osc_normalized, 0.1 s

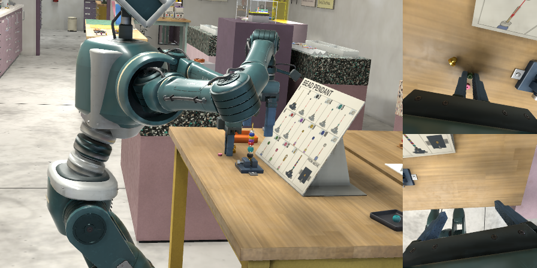R 297 -301 1054, 0 -1 -100, 0 -100 1, 110. L 423 133 865, 0 0 -100, -18 -98 0, 14. Base. Camera -395 -1645 1383, 36 90 -23, 93 -36 6

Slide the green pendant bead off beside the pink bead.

[0.000, 0.000, 0.000, 0.000, 0.000, 0.000, -1.00, -0.001, -0.003, 0.001, 0.002, 0.000, 0.007, 0.83, 0.000, 0.000, 0.000]
